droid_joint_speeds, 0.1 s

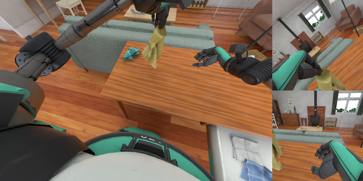R joints 33 67 -37 121 40 -36 77, 538 -174 944, 28 58 -76, 96 -18 21, 30, tips 15 24 124, 21 69 126, 4 70 125, -12 70 122, -28 72 109. L joints 77 35 -59 112 34 -76 52, 574 29 1070, 36 -10 -93, -90 24 -37, 0, tips 11 -42 125, 20 -45 124, 5 -53 128, -12 -47 122, -28 -49 109. Torso joints 244. Base. Head 15 54. Camera 122 19 1278, 46 15 -87, 26 -97 -3

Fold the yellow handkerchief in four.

[-0.34, -0.40, 0.26, 0.10, -0.70, -0.19, 0.81, 0.69, 0.000, 0.000, 0.000, 0.000, 0.000, 0.000, 0.000, 0.000, 0.000, 0.000, 0.000, 0.000, 0.000, 0.000, 0.000, 0.06, 0.09, 0.12, 0.01, 0.01, 0.07, -0.08, 1.00, 0.000, 0.000, 0.000, 0.000, 0.000, 0.000, 0.000, 0.000, 0.000, 0.000, 0.000, 0.000, 0.000, 0.000, 0.000, 0.000, 0.000, 0.000, 0.00, 0.00, 0.00]
